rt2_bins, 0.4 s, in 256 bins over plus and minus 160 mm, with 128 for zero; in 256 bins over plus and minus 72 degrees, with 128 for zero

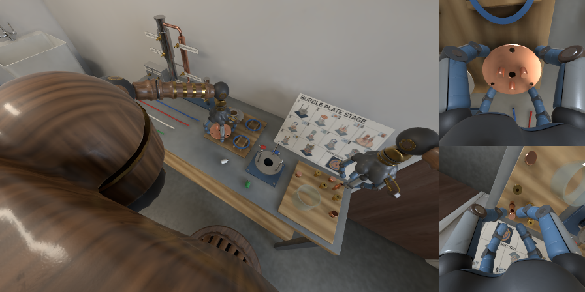R 658 -238 955, 0 0 -100, 21 98 0, 35, tips 0 -28 179, 27 0 179, 0 27 179, -28 0 179. L 604 432 857, 0 0 -100, -71 -70 0, 127, tips 0 75 179, 74 1 179, 0 -72 179, -72 1 179. Camera 95 45 1610, 45 35 -82, 61 -79 0

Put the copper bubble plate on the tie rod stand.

0 128 128 128 128 128 128 209 128 128 128 128 128 128 128 128 128 128 128 128 125 100 177 128 128 120 109 128 128 128 128 128 128 128 128 128 128 128 128
